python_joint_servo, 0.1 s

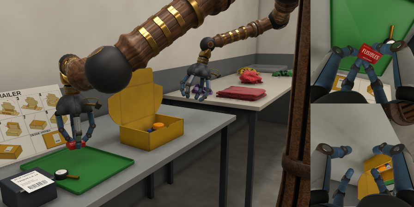R joints 77 80 -116 122 69 -57 -41, 542 -302 944, 17 26 -95, -5 97 26, 84, tips 0 -52 179, 52 0 179, 0 52 179, -52 0 179. L joints 64 56 -92 93 56 -90 0, 662 384 884, 1 1 -100, -87 50 -1, 38, tips 0 50 180, 27 1 179, 1 -7 178, -13 -4 180. Torso joints 457. Base. Camera -190 1010 1255, 59 -78 -23, -80 -60 -2
right.servo_j([1.341, 1.393, -2.019, 2.137, 1.207, -0.988, -0.720])
right.gripper.move(0.084)
right.move_thumb(0.000, -0.052, 0.179)
right.move_index(0.052, 0.000, 0.179)
right.move_middle(0.000, 0.052, 0.179)
right.move_ring(-0.052, 0.000, 0.179)
left.servo_j([1.117, 0.983, -1.598, 1.630, 0.970, -1.572, -0.005])
left.gripper.move(0.038)
left.move_thumb(0.000, 0.050, 0.180)
left.move_index(0.027, 0.001, 0.179)
left.move_middle(0.001, -0.007, 0.178)
left.move_ring(-0.013, -0.004, 0.180)
torso.move(0.457)
base.move(0.000, 0.000, 0.000)

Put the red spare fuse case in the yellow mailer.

right.servo_j([1.341, 1.394, -2.018, 2.138, 1.207, -0.989, -0.719])
right.move_middle(0.000, 0.051, 0.179)
left.servo_j([1.135, 0.967, -1.648, 1.775, 0.959, -1.620, 0.029])
left.gripper.move(0.023)
left.move_thumb(0.000, 0.030, 0.173)
left.move_index(0.006, 0.002, 0.168)
left.move_middle(0.000, 0.013, 0.165)
left.move_ring(0.013, 0.000, 0.163)
